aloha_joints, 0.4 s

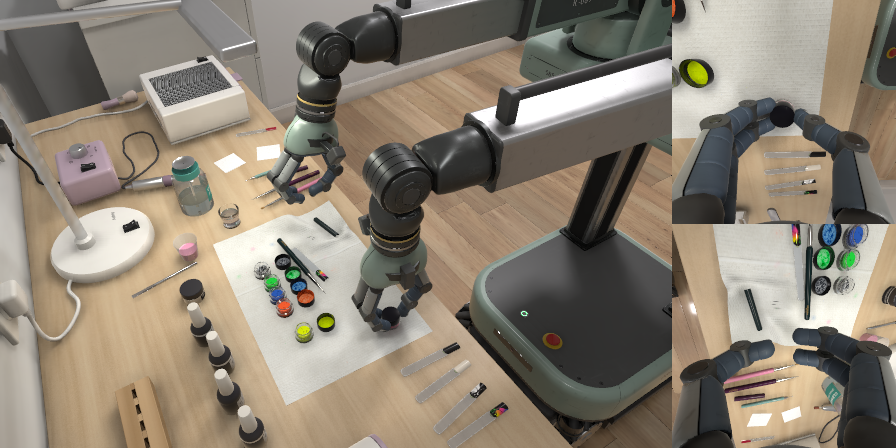R joints 0 93 214 1 -79 -6, 743 -165 76, 24 2 -97, 97 9 24, 17, tips 0 -18 130, 12 16 131, -12 16 130. L joints -8 89 263 0 -89 2, 726 76 25, 0 0 -100, -99 10 0, 17, tips 0 18 145, 12 -17 147, -12 -16 147. Torso joints 535. Camera 969 418 602, -31 -65 -69, -88 48 -6
[-0.138, 1.550, 0.263, -0.001, -1.551, 0.034, 0.14, 0.000, 0.018, 0.145, 0.012, -0.017, 0.147, -0.012, -0.016, 0.147, 0.001, 1.618, 0.214, 0.025, -1.373, -0.099, 0.13, 0.000, -0.018, 0.130, 0.012, 0.016, 0.131, -0.012, 0.016, 0.130, 0.535]

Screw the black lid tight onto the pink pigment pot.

[-0.139, 1.542, 0.262, -0.001, -1.543, 0.035, 0.01, 0.000, -0.007, 0.133, 0.012, 0.004, 0.138, -0.012, 0.004, 0.138, 0.001, 1.618, 0.214, 0.025, -1.373, -0.099, 0.13, 0.000, -0.018, 0.130, 0.012, 0.016, 0.131, -0.012, 0.016, 0.131, 0.535]
